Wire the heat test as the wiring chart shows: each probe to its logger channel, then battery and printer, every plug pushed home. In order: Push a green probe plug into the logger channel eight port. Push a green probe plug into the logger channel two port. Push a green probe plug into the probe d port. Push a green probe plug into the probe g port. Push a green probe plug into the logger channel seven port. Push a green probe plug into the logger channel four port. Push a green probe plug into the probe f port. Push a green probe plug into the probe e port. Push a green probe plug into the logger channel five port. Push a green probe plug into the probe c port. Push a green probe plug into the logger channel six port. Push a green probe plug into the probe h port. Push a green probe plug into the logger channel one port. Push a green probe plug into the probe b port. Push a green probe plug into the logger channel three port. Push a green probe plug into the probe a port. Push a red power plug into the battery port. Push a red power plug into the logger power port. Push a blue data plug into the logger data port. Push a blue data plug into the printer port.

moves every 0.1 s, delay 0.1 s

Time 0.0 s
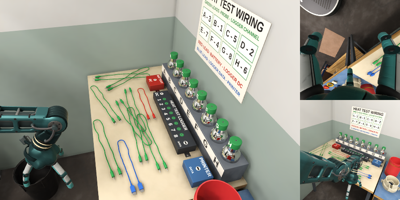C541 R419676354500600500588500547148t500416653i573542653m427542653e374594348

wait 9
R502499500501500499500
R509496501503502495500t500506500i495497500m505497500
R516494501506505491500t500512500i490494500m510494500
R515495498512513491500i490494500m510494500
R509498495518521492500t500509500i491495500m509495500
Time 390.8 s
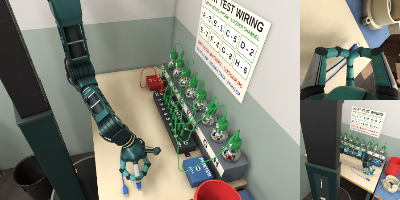C541 R493686354514586451421480442001t500490636i506503634m491505636e437619427

R506485507515520486500t500511492i490494492m514492488
R508489509518523483500t500512491i489494491m515491487
R510492510520524481500
R511493511522524481500t500513491i488493490m516491486
R511494512523524481500t500513490i488493489m517490485
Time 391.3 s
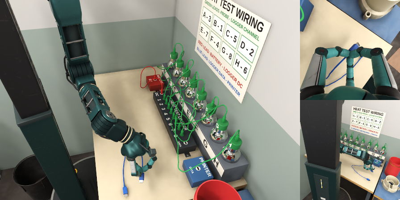C541 R498680360528593478404525485001t500490637i505503634m491505637e437619428

R511495512523524482500t500514489i487492488
R510495512523523482500i486492488m518490484
R509495512524523482500t500515489i486492487m519489483
R508495513524523483500
R508494513524522483500t500516487i485491485m520488481
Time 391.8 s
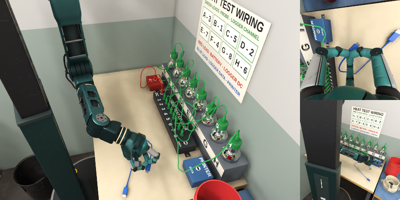C541 R504677367553585502423548542000t500490637i505503634m491505637e435619432

R508494514525521483500
R508495513524517485500t500517486i483490484m521488479
R508495512521514487500
R507495510517511489500i482490483m522487478
R506496509513507491500t500516487i485491485m520488481
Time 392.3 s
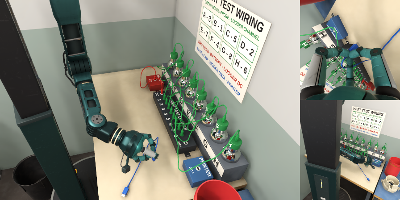C541 R509673374574565514451539578000t500490637i505503634m491505637e433618436

R503498505507503495500
R501499502503501499500
R500500500
hold
hold
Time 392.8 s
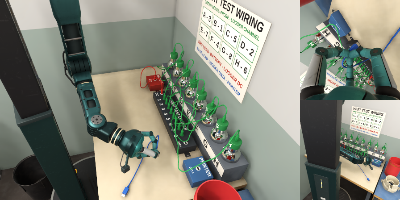C541 R509673375576563516453537581000t500490637i505503634m491505637e433618437

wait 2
R499500500 B501500498
R498500500 B503500496
R497500500500499500500 B505500493
R496500500 B507500489
R495500499500499500500 B509500486
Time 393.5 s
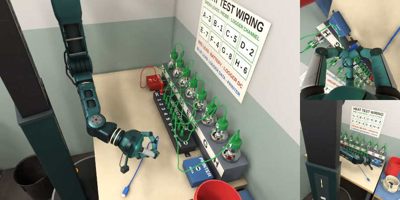C541 R509673374576563515454537581000t500490637i505503634m491505637e435618437

R493500500500498500500 B511500484
R493500501500497500500 B512500482
R493500502500497500500 B513500480
R492500503500497500500 B514500478
R492500504500497500500 B515500478
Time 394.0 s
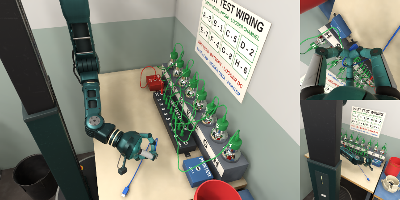C541 R507673372577562513456537582000t500490637i505503634m491505637e443618439

R492500504500496500500 B516500477
R493501505500496500500 B517500476
R493500505500496500500 B516500476
R494500505500495501500 B516500477
R494500505500495501500 B515500478
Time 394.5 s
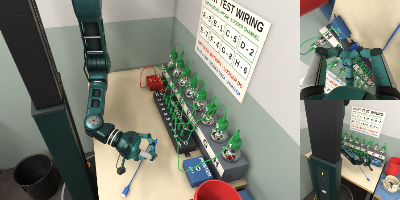C541 R507673372577563512457537582000t500490637i505503634m491505637e453618441

R494500505500496500500 B514500479
R495500506500496500500 B513500481
R496500506501496500500 B512500483
R497500505501496500500 B511500485
R498500505500496500500 B509500487
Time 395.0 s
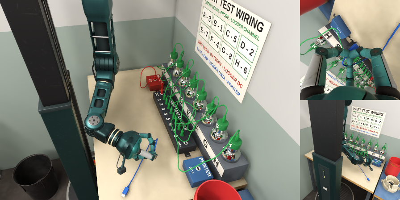C541 R507673373577563513456537582000t500491637i505503634m491505637e461619441

R499500505500497500500 B507500490
R500500505500498500500 B505500494
R501500504500498500500 B503500497
R502500503500498500500
R502500502
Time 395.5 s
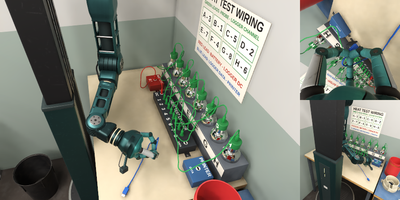C541 R509673374576563514454537581000t500491637i505503634m491505637e464619441

R501499502500499500500
R501499502
R501500501
hold
hold
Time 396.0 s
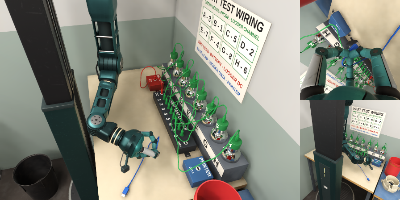C541 R509673375576563515454537581000t500491637i505503634m491505637e464619441

hold
R504493503501502500500
R509485506502503501500
R515481509
R520481512
R524482514
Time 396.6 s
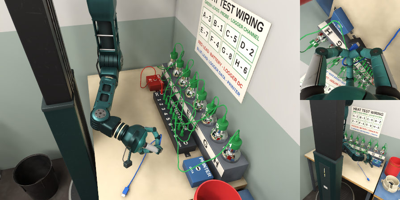C541 R515666379576564514455535582000t500491637i505503634m491505637e463618448

R527484516
R531488518
R534492519t500517486i483490484m521488479
R535498519t500519484i481489481m523487476
R535503519t500520482i479488478m525486473
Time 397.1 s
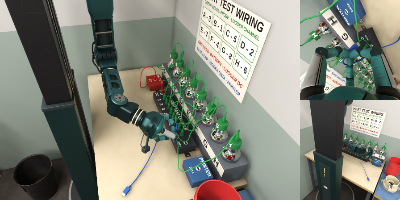C541 R530660387576564514455535582000t500491637i505503634m491505637e454616453

R533509516t500521481i479488476m526485471
R529514513
R521519509
R512522506
R504522503t500520483i480488479m525486474
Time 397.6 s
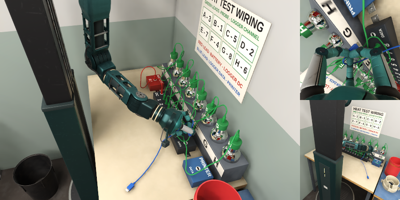C541 R545667395576564514455535582000t500491637i505503634m491505637e451617447

R499521501t500517486i483490484m521488479
R496517499t500516487i484491485m520488481
R495514498
R496509499
R498505500
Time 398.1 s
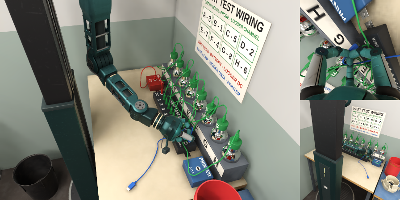C541 R544677395576563514455535582000t500491637i505503635m491505637e453617445

R499502500
hold
hold
R500503500501498500500
R500507500501496500500
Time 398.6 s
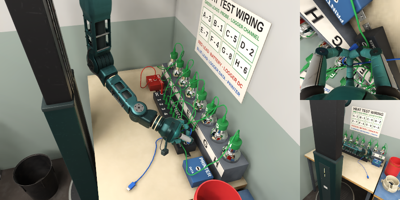C541 R544678395576563515454535582000t500491637i505503635m491505637e453618445

R499507500
R499505501
R499503504
R498501508
R498500510
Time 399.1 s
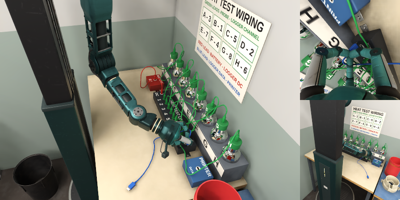C541 R543680396575563518452534581000t500491637i505503635m491505637e454618444

R498500510
R498500510
R498500510
R498500509
R498500510
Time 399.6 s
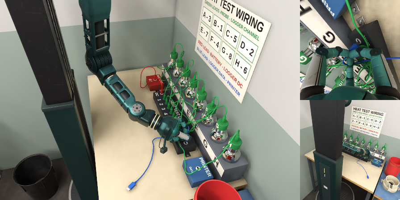C541 R542680401575563517452534581000t500491637i505503635m491505637e450617447

R498500508
R499500506
R500500504
hold
hold
